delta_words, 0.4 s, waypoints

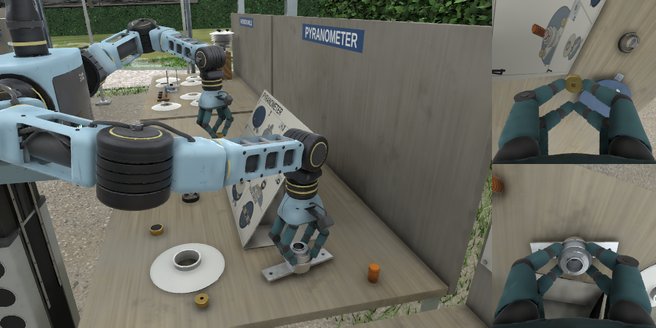R 94 455 585, -1 100 0, -90 0 -43, 31, tips 19 -23 131, 19 24 131, -19 25 131, -19 -23 131. L -105 349 1035, 0 100 0, -79 0 -61, 19, tips 19 17 130, 19 -18 131, -19 -7 127, -19 7 127. Base. Camera 498, -1 41 91, 100 3 0

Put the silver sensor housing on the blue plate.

R left 31 up 60 near 29 ccw 5 close 15t500526489i500461480m500461480r500538480 L right 0 close 15t500491497i500516494m500503499r500497498 B500500500
